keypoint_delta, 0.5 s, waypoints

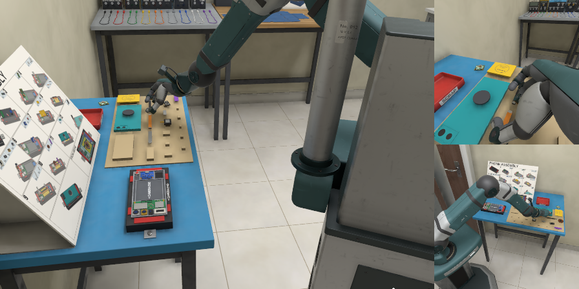R -201 498 1016, -66 73 -14, -21 0 98, 36, tips 15 11 112, 15 82 113, 6 43 74. Base. Camera 542, 1 53 85, 100 -3 0

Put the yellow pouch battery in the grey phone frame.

R444503617494500507501500517t500499500i500500500m500500499 B500500500
